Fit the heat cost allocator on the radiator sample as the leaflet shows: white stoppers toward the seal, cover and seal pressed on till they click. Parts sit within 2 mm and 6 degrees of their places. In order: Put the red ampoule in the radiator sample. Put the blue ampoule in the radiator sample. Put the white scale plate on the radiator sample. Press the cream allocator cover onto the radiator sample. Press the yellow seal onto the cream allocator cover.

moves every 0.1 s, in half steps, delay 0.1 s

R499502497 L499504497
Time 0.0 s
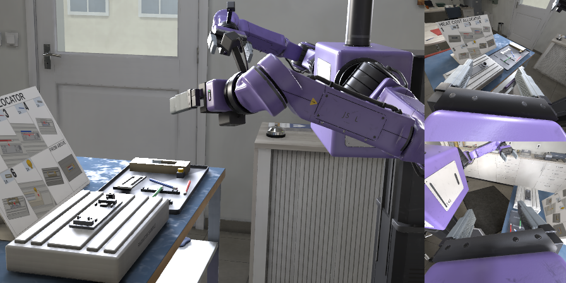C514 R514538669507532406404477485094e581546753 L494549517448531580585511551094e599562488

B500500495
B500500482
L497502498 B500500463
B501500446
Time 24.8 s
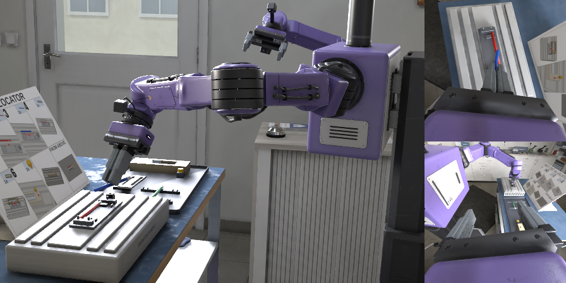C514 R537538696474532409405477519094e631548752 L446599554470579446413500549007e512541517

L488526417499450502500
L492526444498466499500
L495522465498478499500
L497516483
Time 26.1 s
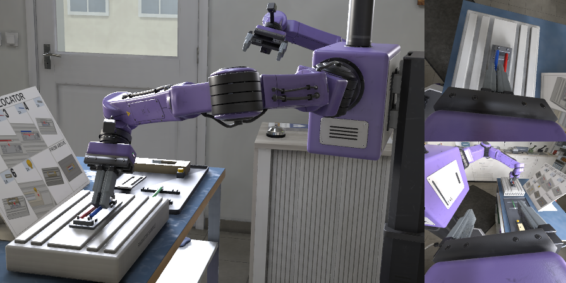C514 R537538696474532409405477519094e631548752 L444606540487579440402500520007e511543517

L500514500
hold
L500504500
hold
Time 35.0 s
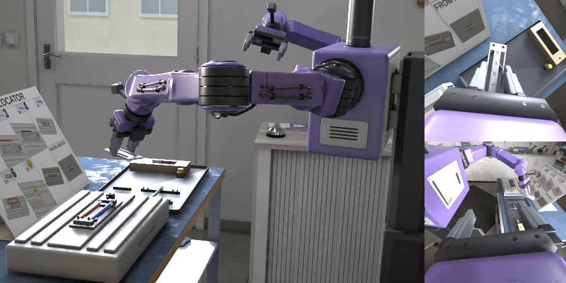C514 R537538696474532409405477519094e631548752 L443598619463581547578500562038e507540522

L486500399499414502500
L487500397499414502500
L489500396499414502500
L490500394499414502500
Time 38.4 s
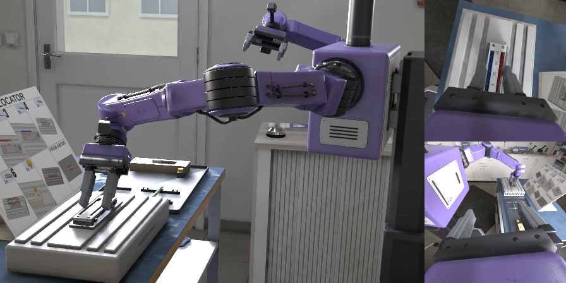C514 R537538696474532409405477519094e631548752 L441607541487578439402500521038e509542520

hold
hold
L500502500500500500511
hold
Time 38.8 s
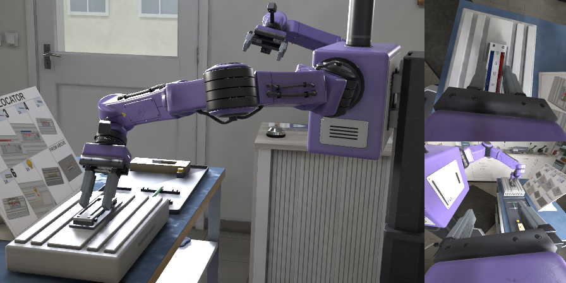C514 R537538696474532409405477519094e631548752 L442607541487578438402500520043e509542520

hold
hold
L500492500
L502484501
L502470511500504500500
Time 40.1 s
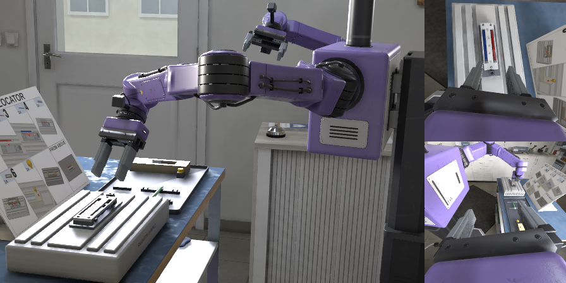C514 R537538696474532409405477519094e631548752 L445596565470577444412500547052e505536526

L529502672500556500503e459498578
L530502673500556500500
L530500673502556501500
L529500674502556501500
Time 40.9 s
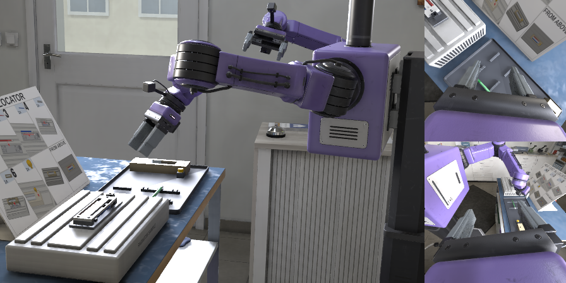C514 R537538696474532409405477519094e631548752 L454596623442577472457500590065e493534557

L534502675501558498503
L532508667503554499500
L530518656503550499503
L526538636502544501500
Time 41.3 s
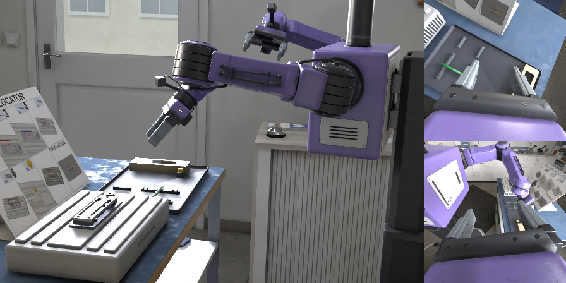C514 R537538696474532409405477519094e631548752 L460597655436577494491501600074e492537578

L522552617502538501500
L517564589502530501500
L512564564503522499500
L508554542503514499500
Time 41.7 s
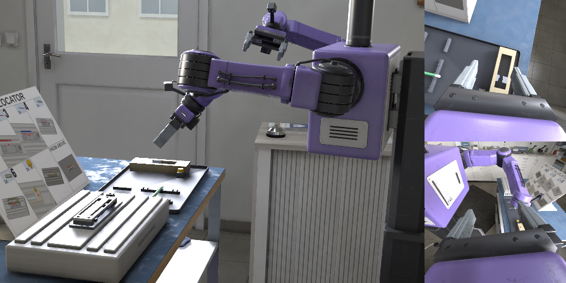C514 R537538696474532409405477519094e631548752 L464605674436577507512501599074e494545589

L505540525503510499500
L501524513
hold
hold
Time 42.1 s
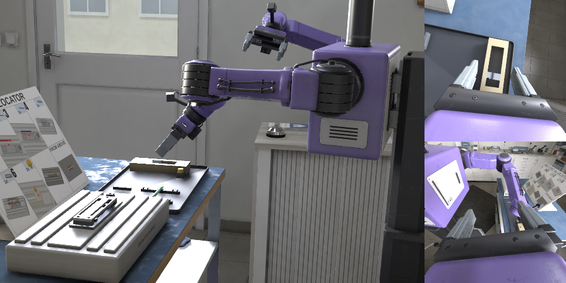C514 R537538696474532409405477519094e631548752 L465612678437577511518500598074e494548591

hold
hold
L494504501500500500493
L489510502
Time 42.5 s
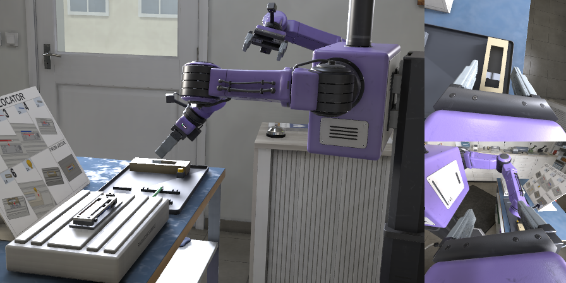C514 R537538696474532409405477519094e631548752 L465612679437577512518500598072e494548591

L483522503
L481534504
L484540502
L490540500
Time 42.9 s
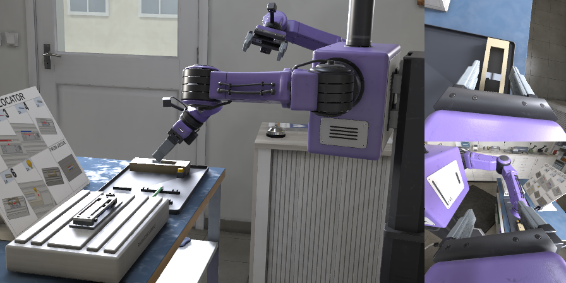C514 R537538696474532409405477519094e631548752 L462616679437577511518500598067e495550592

L497532501
L500520500
hold
L500504500
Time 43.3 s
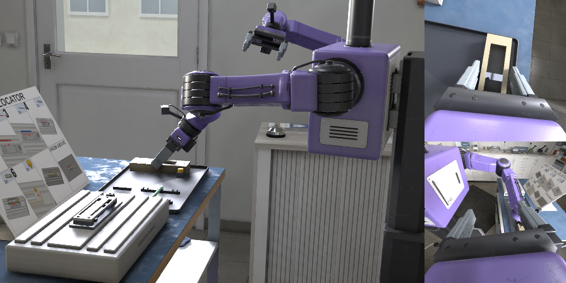C514 R537538696474532409405477519094e631548752 L461621679437577511518500598067e495554593

hold
hold
hold
L499500497500498500460
L499500497500498500460
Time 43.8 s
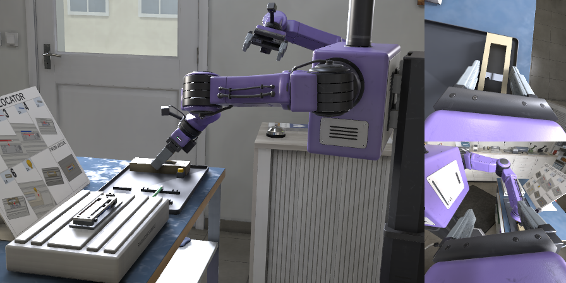C514 R537538696474532409405477519094e631548752 L461621679437577511518500598067e495554593

L500500500500500500460
L500500500500500500490
L500500500500500500490
L500500500500500500490
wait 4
L501494498
L501486498
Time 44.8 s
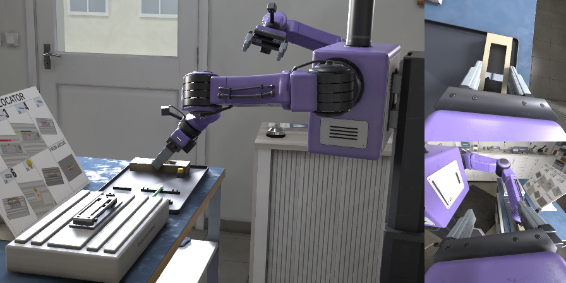C514 R537538696474532409405477519094e631548752 L461621679437577511517500598057e495554593

L499470497
L499456494500498500500
L497436486500496500500
L497418476500492500500
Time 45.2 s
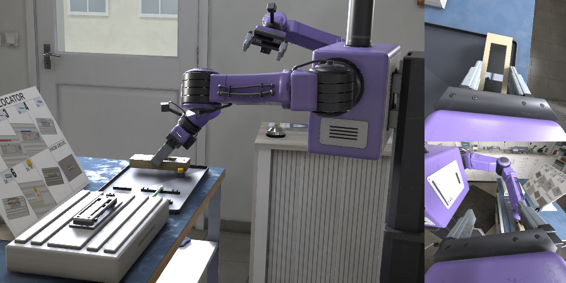C514 R537538696474532409405477519094e631548752 L461618679437577511517500598057e495552592

L492406458500486500500
L488406439500480500500e489446459
L483418414500472500500
L480436390500464500500
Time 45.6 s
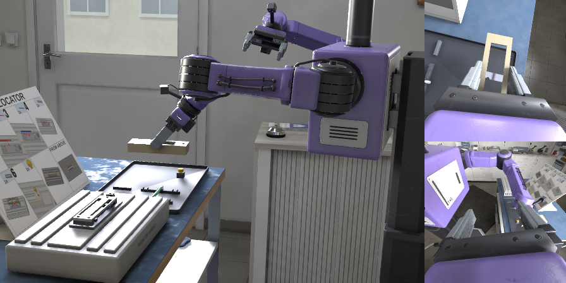C514 R537538696474532409405477519094e631548752 L460602672436577506509500600057e493541585

L477458366500456500500
L475478348498450499500
L473492337498448499500
L472498331498446499500
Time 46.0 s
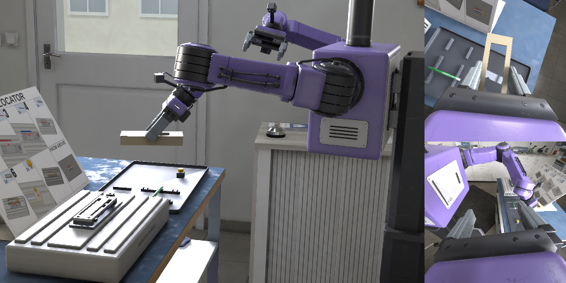C514 R537538696474532409405477519094e631548752 L457595653436576494489499599057e492536574

L473500329498444499500
L473500329498444499500
L476502329498444499500
L476500329497444501500
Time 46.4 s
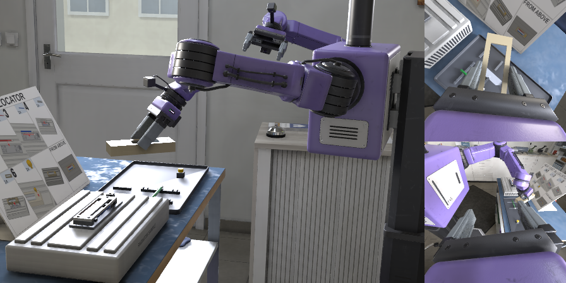C514 R537538696474532409405477519094e631548752 L453594625441577475459499591057e492534558

L477502330497444501500
L476500332498444499500
L476502332500444500500
L477500330500444500500
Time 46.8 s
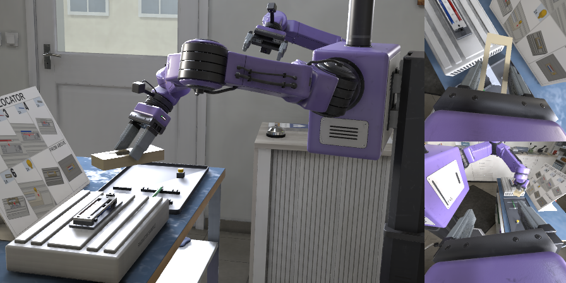C514 R537538696474532409405477519094e631548752 L449594597452577457433500574057e497533542

L479500331498444499500
L480500334498444499500e539514432
L480506341498446499500e535520441
L482514352497450501500
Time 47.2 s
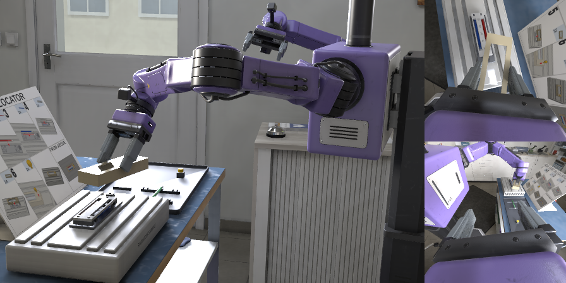C514 R537538696474532409405477519094e631548752 L445594570468577445413500550057e503534529

L485522376497458501500
L488526400499466502500
L493524432500478500500
L496520459500486500500
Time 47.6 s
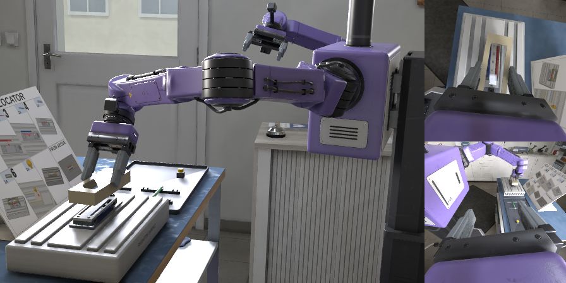C514 R537538696474532409405477519094e631548752 L442597548483577438403500526057e508538522

L499514480
hold
L499502497
hold
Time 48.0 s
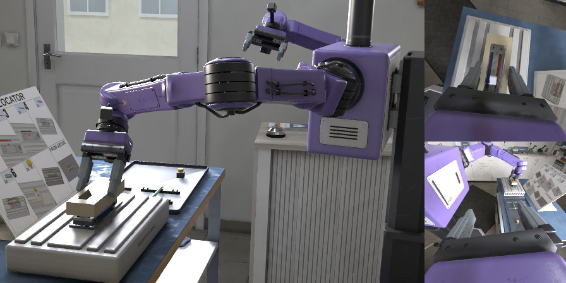C514 R537538696474532409405477519094e631548752 L442600543487577437402500520057e508539521

hold
L500502500
L500504500
L500510500
L500514500
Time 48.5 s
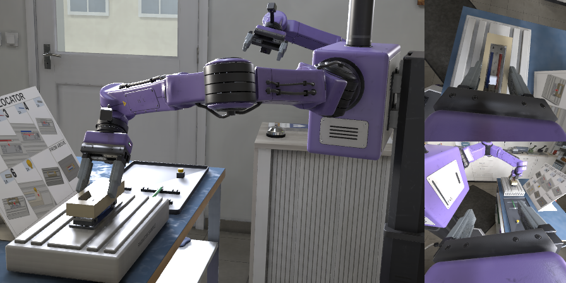C514 R537538696474532409405477519094e631548752 L442601542487577437402500520057e508539521

L502518501
L502520501
L500522500
L499520502
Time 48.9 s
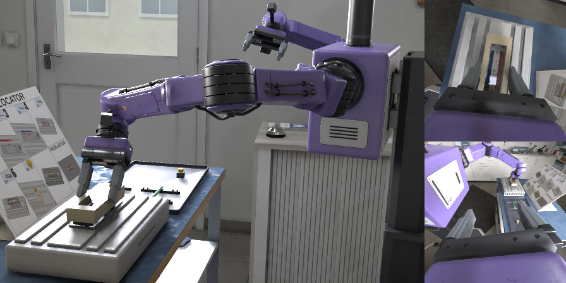C514 R537538696474532409405477519094e631548752 L442604543487577437402500520057e508540521

L500516500
L500512500
L500508500
L500506500
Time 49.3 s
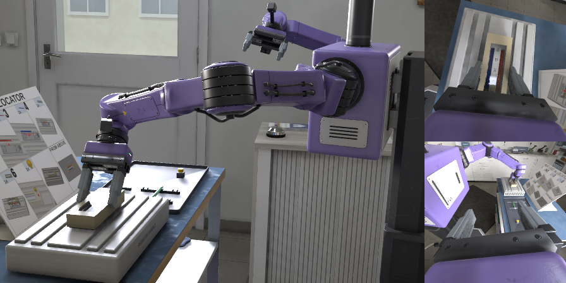C514 R537538696474532409405477519094e631548752 L442606543487577437402500520057e507541522

hold
hold
L500506500
L499510497
L499516497
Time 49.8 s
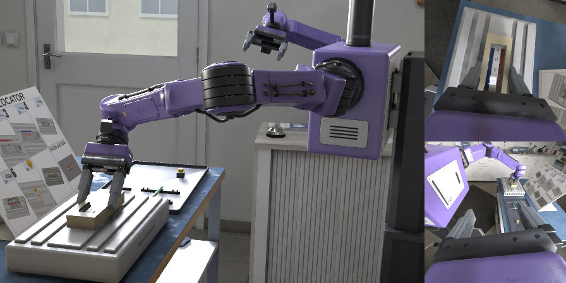C514 R537538696474532409405477519094e631548752 L442607543487577437402500520057e507541522

L499524494
L499528494
L500530493
L499522494
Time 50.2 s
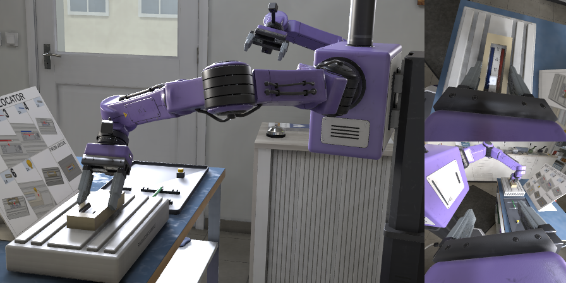C514 R538538697474532409405477519094e631548752 L442607543487576437402499520057e507541522

L499512494
L499504497
L501496498
L501494498
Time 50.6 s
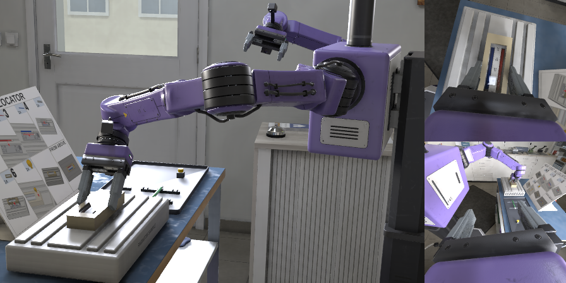C514 R537539696474532409405477519094e631548752 L442607543487576437402499520057e507541522

hold
hold
hold
L500494500501502498513
hold
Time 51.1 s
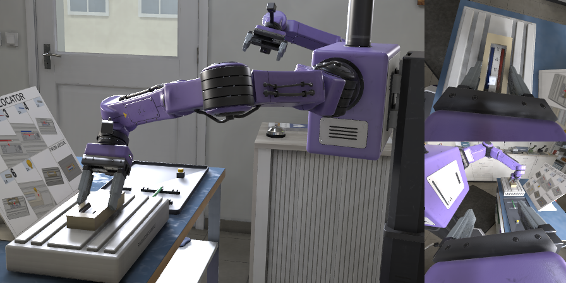C514 R537538696474532409405477519094e631548752 L442607543487576437402499520062e508541521

hold
hold
hold
hold
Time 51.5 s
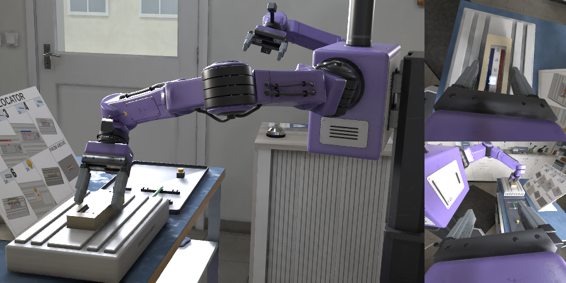C514 R537538696474532409405477519094e631548752 L442606543487577437402500521070e508541521

hold
L500494500
L502486501500500500497
L502474508500504500500
L505464521500512500500
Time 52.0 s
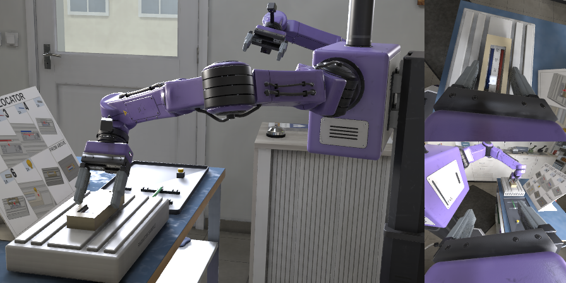C514 R537538696474532409405477519094e631548752 L442605543487577437402500521070e508540521

L511458544500524500500
L519458568500538500500
L526468597500552500500
L530480619500564500488
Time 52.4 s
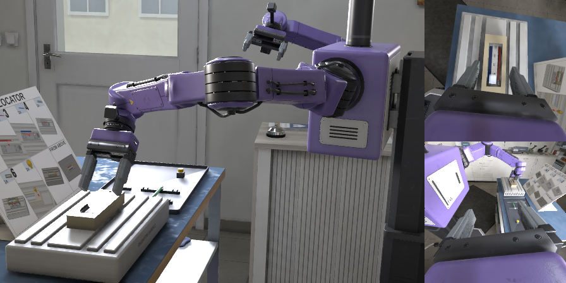C514 R537538696474532409405477519094e631548752 L443599549479577439405500532067e509538520

L535490637501574498500
L538496647501578498496
L540500651501582498500
L544502653501582498496
